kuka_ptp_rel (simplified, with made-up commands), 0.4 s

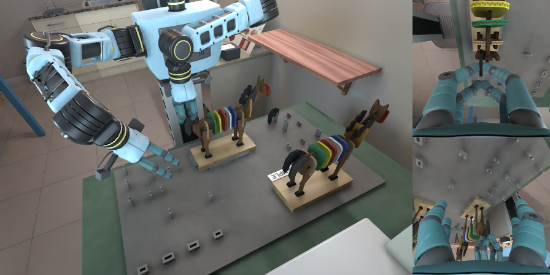R joints 114 44 -120 68 135 -91 164, 519 -261 1015, -24 36 -90, -84 -55 0, 112, tips 18 -67 131, 19 66 131, -19 66 131, -19 -67 131. L joints 113 -7 -101 77 -63 82 78, 398 -122 1015, -3 -1 -100, 100 -3 -3, 0, tips 19 7 130, 19 -8 130, -19 -4 130, -19 5 130. Torso joints 677. Base. Camera 922 -252 1419, -69 25 -68, 40 91 -7

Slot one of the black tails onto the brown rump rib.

R: PTP_REL {A1 -0.11, A2 -0.15, A3 0.01, A4 -0.26, A5 0.04, A6 -0.06, A7 -0.09}
L: PTP_REL {A1 -0.05, A2 0.15, A3 -0.04, A4 0.06, A5 -0.03, A6 0.00, A7 -0.09}
